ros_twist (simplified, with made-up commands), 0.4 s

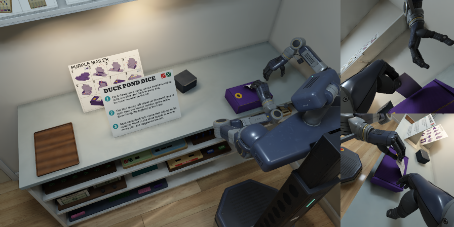R 539 -279 143, -4 -14 -99, 19 97 -15, 79, tips 15 0 124, 21 94 125, 4 94 125, -13 95 122, -27 96 107. L 512 -133 145, 91 -2 -42, -42 8 -90, 0, tips 15 -44 123, 19 -54 125, 4 -54 125, -12 -49 121, -28 -50 109. Base. Camera -387 746 1290, 60 -22 -77, -36 -93 -1

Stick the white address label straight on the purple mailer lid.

right_twist: {linear: {x: 0.002, y: 0.001, z: -0.001}, angular: {x: 0.00, y: 0.00, z: 0.00}}
right_gripper: {position: 0.080}
right_thumb: {thumb_x: 0.000, thumb_y: 0.000, thumb_z: 0.000}
right_index: {index_x: 0.000, index_y: 0.000, index_z: 0.000}
right_middle: {middle_x: 0.000, middle_y: 0.000, middle_z: 0.000}
right_ring: {ring_x: 0.000, ring_y: 0.000, ring_z: 0.000}
right_little: {little_x: 0.000, little_y: 0.000, little_z: 0.000}
left_twist: {linear: {x: -0.039, y: 0.001, z: -0.072}, angular: {x: 0.00, y: 0.00, z: 0.00}}
left_gripper: {position: 0.000}
left_thumb: {thumb_x: -0.001, thumb_y: 0.002, thumb_z: 0.002}
left_index: {index_x: 0.002, index_y: 0.002, index_z: -0.001}
left_middle: {middle_x: 0.000, middle_y: 0.000, middle_z: 0.000}
left_ring: {ring_x: 0.000, ring_y: 0.002, ring_z: 0.000}
left_little: {little_x: 0.000, little_y: 0.000, little_z: 0.000}
cmd_vel: {linear: {x: 0.000, y: 0.000}, angular: {z: 0.000}}
